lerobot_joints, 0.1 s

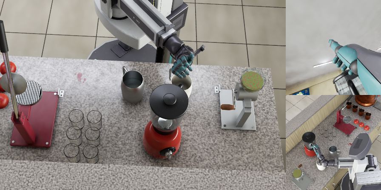R joints -86 91 6 42 58 -7, 205 626 1231, 36 90 22, 52 -40 75, 0, tips 65 95 80, 23 66 104, 4 68 110, -12 64 105, -30 58 92. Torso joints 586. Camera 903 1033 2501, -34 -33 -88, -73 68 3
{"j1.pos": -85.6, "j2.pos": 90.9, "j3.pos": 6.4, "j4.pos": 42.3, "j5.pos": 57.5, "j6.pos": -7.2, "grip.pos": 0, "thumb_x.pos": 64.6, "thumb_y.pos": 95.4, "thumb_z.pos": 80.1, "index_x.pos": 22.5, "index_y.pos": 66.4, "index_z.pos": 104.3, "middle_x.pos": 4.4, "middle_y.pos": 68.0, "middle_z.pos": 110.1, "ring_x.pos": -12.0, "ring_y.pos": 63.9, "ring_z.pos": 104.7, "little_x.pos": -29.5, "little_y.pos": 57.8, "little_z.pos": 91.7, "t1.pos": 586.2}

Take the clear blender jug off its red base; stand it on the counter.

{"j1.pos": -88.6, "j2.pos": 91.3, "j3.pos": 15.3, "j4.pos": 51.5, "j5.pos": 65.5, "j6.pos": -10.4, "grip.pos": 0, "thumb_x.pos": 64.6, "thumb_y.pos": 95.4, "thumb_z.pos": 80.2, "index_x.pos": 22.5, "index_y.pos": 66.6, "index_z.pos": 104.4, "middle_x.pos": 4.4, "middle_y.pos": 68.1, "middle_z.pos": 110.2, "ring_x.pos": -12.0, "ring_y.pos": 63.7, "ring_z.pos": 105.0, "little_x.pos": -29.6, "little_y.pos": 57.7, "little_z.pos": 91.7, "t1.pos": 586.2}
